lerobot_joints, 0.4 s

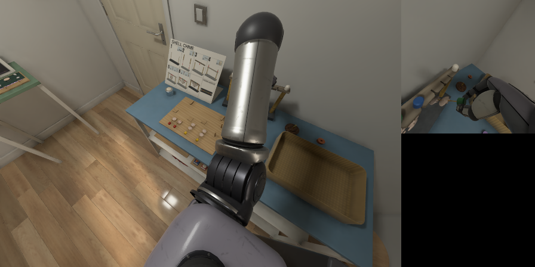R joints 152 44 -62 78 134 53 -42, 140 -698 1043, 0 -33 -94, -99 -14 5, 5, tips 13 27 105, 13 51 106, 6 37 58, -8 35 51. Torso joints 832. Base. Head -55 58. Camera 89 -59 1490, 30 -43 -85, -82 -57 0
{"j1.pos": 151.6, "j2.pos": 44.2, "j3.pos": -61.9, "j4.pos": 77.8, "j5.pos": 133.5, "j6.pos": 53.1, "j7.pos": -42.1, "grip.pos": 6, "thumb_x.pos": 13.2, "thumb_y.pos": 27.0, "thumb_z.pos": 104.6, "index_x.pos": 13.2, "index_y.pos": 51.4, "index_z.pos": 105.8, "middle_x.pos": 5.5, "middle_y.pos": 36.8, "middle_z.pos": 57.5, "ring_x.pos": -8.1, "ring_y.pos": 34.7, "ring_z.pos": 50.9, "t1.pos": 831.7, "forward.pos": 0.0, "left.pos": 0.0, "turn_left.pos": 0.0, "pan.pos": -55.0, "tilt.pos": 57.9}

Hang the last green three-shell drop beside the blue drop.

{"j1.pos": 146.4, "j2.pos": 52.9, "j3.pos": -56.0, "j4.pos": 63.4, "j5.pos": 132.8, "j6.pos": 57.7, "j7.pos": -45.3, "grip.pos": 0, "thumb_x.pos": 13.4, "thumb_y.pos": 32.9, "thumb_z.pos": 103.0, "index_x.pos": 13.9, "index_y.pos": 44.7, "index_z.pos": 103.5, "middle_x.pos": 5.5, "middle_y.pos": 36.7, "middle_z.pos": 57.3, "ring_x.pos": -8.1, "ring_y.pos": 34.7, "ring_z.pos": 50.9, "t1.pos": 831.7, "forward.pos": 0.1, "left.pos": 0.1, "turn_left.pos": 0.0, "pan.pos": -55.0, "tilt.pos": 57.9}
